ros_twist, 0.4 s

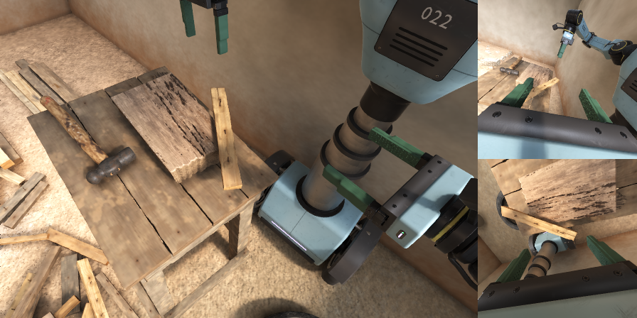R 296 -351 988, 3 19 -98, -17 -97 -19, 110. L 374 35 1018, -18 -97 -14, -97 16 16, 90. Camera 682 46 1314, -49 -33 -80, -66 74 10

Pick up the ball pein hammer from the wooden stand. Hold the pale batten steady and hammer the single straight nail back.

right_twist: {linear: {x: 0.188, y: -0.061, z: -0.048}, angular: {x: 0.69, y: 0.10, z: -0.77}}
right_gripper: {position: 0.110}
left_twist: {linear: {x: 0.041, y: -0.089, z: -0.099}, angular: {x: 0.25, y: -0.21, z: -0.32}}
left_gripper: {position: 0.090}
